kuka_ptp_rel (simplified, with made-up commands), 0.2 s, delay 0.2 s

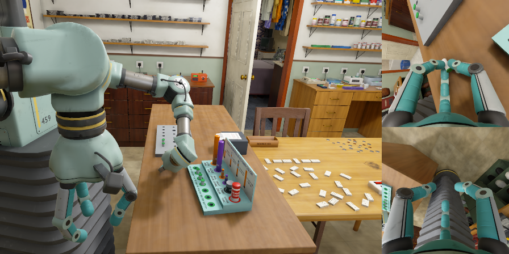R joints 134 62 -123 121 -103 104 1, 391 -323 302, 1 1 -100, -95 -32 -1, 43, tips 0 -29 147, 26 15 147, -25 15 146. L joints 78 31 -123 98 -141 131 28, 339 330 21, -43 66 -61, 89 21 -40, 9, tips 0 14 146, 8 -5 144, -12 -9 147. Torso joints 477. Base. Camera 579 -617 592, -14 92 -37, 98 17 4

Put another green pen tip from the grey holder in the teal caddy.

R: GRIP(42.9)
L: PTP_REL {A1 0.56, A2 4.93, A3 3.14, A4 5.42, A5 -0.26, A6 -3.98, A7 0.16}
L: GRIP(0.0)
